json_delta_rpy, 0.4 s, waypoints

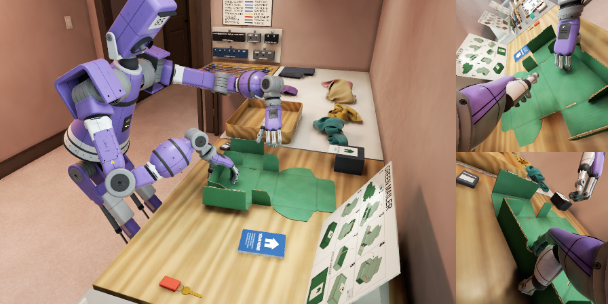R 463 -29 19, -3 -4 -100, 77 63 -5, 70, tips 16 5 125, 21 90 125, 4 88 125, -13 85 122. L 619 132 140, 5 23 -97, -24 95 21, 0, tips 64 -96 80, 23 -81 105, 4 -84 111, -14 -78 105. Base. Camera 843 -1032 701, -29 84 -46, 94 33 -1

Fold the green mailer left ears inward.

{"right": {"position": {"x": -0.9, "y": -2.3, "z": -10.8}, "rotation": {"roll": -1.2, "pitch": 2.0, "yaw": -0.1}, "grip": 0.70, "thumb": {"thumb_x": -0.9, "thumb_y": 0.3, "thumb_z": -0.1}, "index": {"index_x": 0.0, "index_y": -2.0, "index_z": 0.0}, "middle": {"middle_x": 0.0, "middle_y": -0.8, "middle_z": 0.5}, "ring": {"ring_x": 0.0, "ring_y": -0.9, "ring_z": 0.0}}, "left": {"position": {"x": 48.4, "y": 52.2, "z": -60.2}, "rotation": {"roll": 4.9, "pitch": -7.0, "yaw": -2.2}, "thumb": {"thumb_x": 0.1, "thumb_y": 0.1, "thumb_z": 0.0}, "index": {"index_x": 0.0, "index_y": 0.0, "index_z": 0.2}, "middle": {"middle_x": 0.0, "middle_y": 0.2, "middle_z": 0.0}, "ring": {"ring_x": 0.2, "ring_y": -0.3, "ring_z": 0.2}}, "base": {"forward": -0.1, "left": 0.0, "turn_left": 0.0}}
